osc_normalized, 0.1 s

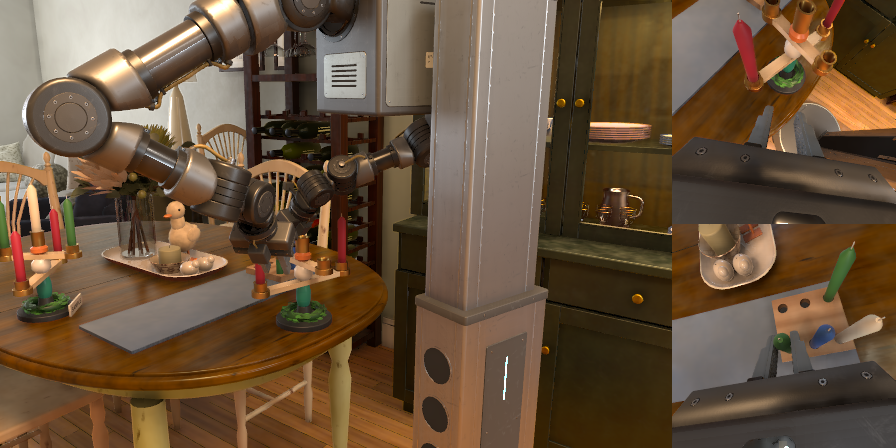R 574 12 113, 61 18 -78, 28 -96 0, 18. L 195 232 185, 43 -48 -76, -75 -66 0, 30. Base. Camera -740 749 525, 79 -56 -23, -58 -82 0

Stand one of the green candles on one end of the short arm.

[-0.041, -0.007, 0.116, -0.002, 0.001, 0.028, 0.83, 0.000, 0.000, 0.000, 0.000, 0.000, 0.000, 0.45, 0.000, 0.000, 0.000]
